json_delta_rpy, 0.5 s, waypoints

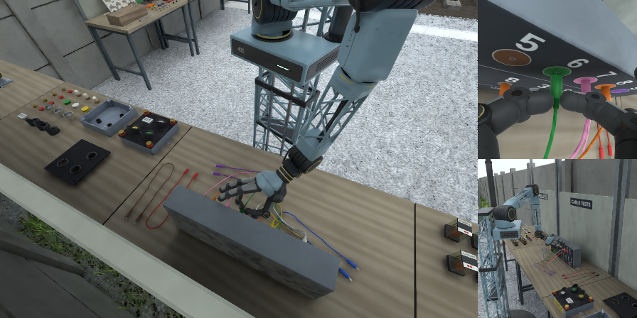R 552 311 159, 80 -25 -55, 20 -75 63, 6, tips 0 -16 158, 30 95 176, 0 13 161, -30 95 177. Camera 781 546 855, -43 -46 -78, -70 71 -3

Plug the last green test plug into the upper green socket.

{"arm": {"position": {"x": 3.8, "y": 1.6, "z": -0.1}, "rotation": {"roll": 0.1, "pitch": -0.1, "yaw": 0.1}, "grip": 0.08, "thumb": {"thumb_x": 0.0, "thumb_y": -3.5, "thumb_z": -0.2}, "index": {"index_x": 0.0, "index_y": 0.1, "index_z": -0.1}, "middle": {"middle_x": 0.0, "middle_y": 3.4, "middle_z": 0.0}, "ring": {"ring_x": 0.0, "ring_y": -0.1, "ring_z": 0.1}}}
